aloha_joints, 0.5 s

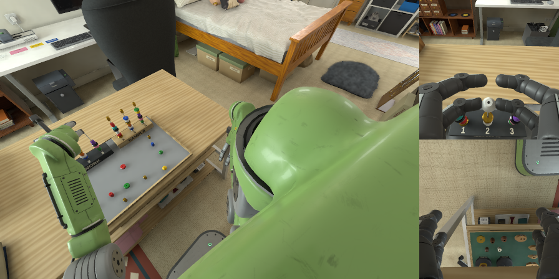R joints 51 -34 68 80 118 150 -22, 287 -450 -5, 0 0 -100, 1 100 0, 126, tips 18 -74 147, 18 74 147, -18 74 147, -18 -74 147. L joints -21 11 43 70 139 78 -94, 731 30 191, 86 -1 -51, -1 -100 -1, 9, tips 18 15 129, 18 -10 128, -18 -16 130, -18 16 130. Torso joints 633. Base. Camera 83 -56 671, 40 -44 -81, -74 -68 0
[-0.364, 0.186, 0.747, 1.217, 2.421, 1.370, -1.644, 0.07, 0.018, 0.015, 0.129, 0.018, -0.010, 0.128, -0.018, -0.016, 0.130, -0.018, 0.016, 0.130, 0.887, -0.589, 1.178, 1.389, 2.068, 2.612, -0.382, 1.00, 0.018, -0.074, 0.147, 0.018, 0.074, 0.147, -0.018, 0.074, 0.147, -0.018, -0.074, 0.147, 0.633, 0.000, 0.000, 0.000]

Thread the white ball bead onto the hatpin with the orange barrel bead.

[-0.365, 0.178, 0.725, 1.220, 2.429, 1.324, -1.616, 0.07, 0.018, 0.015, 0.129, 0.018, -0.010, 0.128, -0.018, -0.011, 0.128, -0.018, 0.011, 0.128, 0.887, -0.590, 1.179, 1.389, 2.068, 2.613, -0.382, 1.00, 0.018, -0.074, 0.147, 0.018, 0.074, 0.147, -0.018, 0.074, 0.147, -0.018, -0.074, 0.147, 0.633, 0.000, 0.000, 0.000]
